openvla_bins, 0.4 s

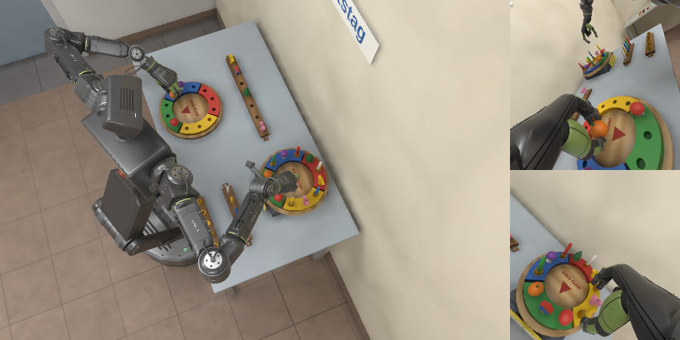R 107 58 1559, 4 33 94, 84 -53 15, 60, tips 15 9 125, 24 84 126, 6 84 125, -10 40 66, -21 39 60. L -361 -338 1810, 22 46 86, -84 -36 41, 27, tips 15 -26 124, 24 -68 125, 6 -67 125, -10 -43 56, -22 -41 51. Base. Camera 1712, 1 -36 -93

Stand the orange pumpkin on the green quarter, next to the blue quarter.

128 128 128 128 128 128 161 128 128 128 128 128 128 128 128 128 128 128 128 128 128 128 94 138 153 128 126 128 31 128 128 128 128 128 128 128 128 128 128 128 128 128 128 128 128 128 128
